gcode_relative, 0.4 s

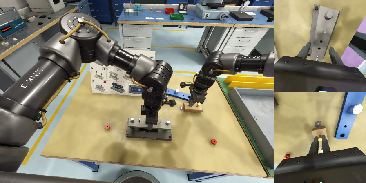R 554 -283 62, 0 0 -100, 100 0 0, 13. L 394 -35 113, 0 0 -100, -100 0 0, 62. Base. Camera 129 6 630, 66 5 -75, 8 -100 0

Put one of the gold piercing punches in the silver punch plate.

T1 G91 G1 X0.1 Y0.2 Z5.0 A0.0 B0.0 C0.0 S0.5
T2 G91 G1 X-1.4 Y70.5 Z18.1 A-0.1 B-0.3 C9.6 S48.3
